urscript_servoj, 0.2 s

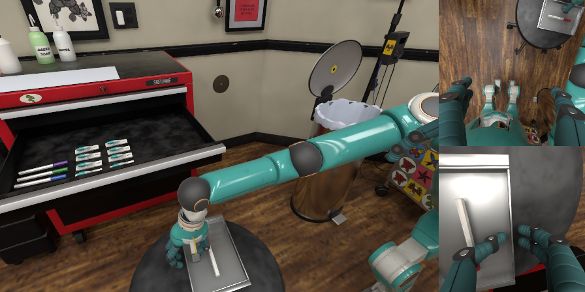R joints 101 42 -19 37 39 -88 12, 756 -338 521, 13 -4 -99, 98 -13 14, 19, tips 0 -18 144, 12 18 146, -12 18 146. L joints 158 34 -69 85 -62 106 2, 432 -75 886, 0 0 -100, 0 -100 0, 126, tips 0 75 145, 12 -74 147, -12 -74 147. Torso joints 159. Camera 834 -2 1105, -37 -74 -56, -90 44 2
servoj([1.7570, 0.7269, -0.3380, 0.6491, 0.6872, -1.5332, 0.2059]) # right
rq_move(217) # right
set_thumb([0.000, -0.018, 0.144]) # right
set_index([0.012, 0.018, 0.146]) # right
set_middle([-0.012, 0.018, 0.146]) # right
servoj([2.7549, 0.5961, -1.1987, 1.4887, -1.0903, 1.8467, 0.0339]) # left
rq_move(0) # left
set_thumb([0.000, 0.075, 0.145]) # left
set_index([0.012, -0.074, 0.147]) # left
set_middle([-0.012, -0.074, 0.147]) # left
set_torso([0.159])

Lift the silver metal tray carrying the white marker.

servoj([1.7538, 0.7241, -0.3385, 0.6446, 0.6859, -1.5253, 0.2053]) # right
rq_move(229) # right
set_thumb([0.000, -0.015, 0.145]) # right
set_index([0.012, 0.015, 0.147]) # right
set_middle([-0.012, 0.015, 0.147]) # right
servoj([2.7547, 0.5955, -1.1989, 1.4872, -1.0905, 1.8470, 0.0329]) # left
